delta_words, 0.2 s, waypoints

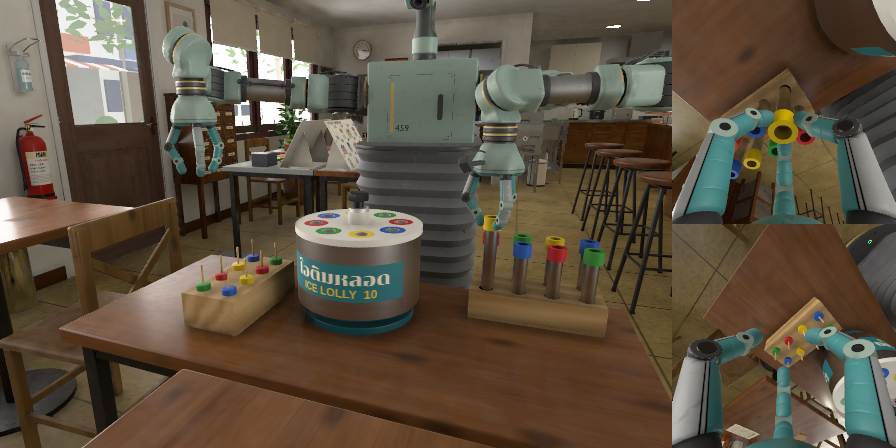R -299 121 953, 0 100 0, 99 0 -11, 56, tips 0 -36 147, 31 18 147, -31 18 147. L 301 212 824, 0 100 0, -90 0 44, 25, tips 0 21 146, 19 -10 146, -18 -9 146. Base. Camera 1129, 0 25 97, 100 1 0

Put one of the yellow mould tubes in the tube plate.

R right 0 tipaway 1 open 1t500500499i499499499m501500500 L left 33 up 126 away 15 ccw 7 close 14t500487494i481511490m518509491 B501501499
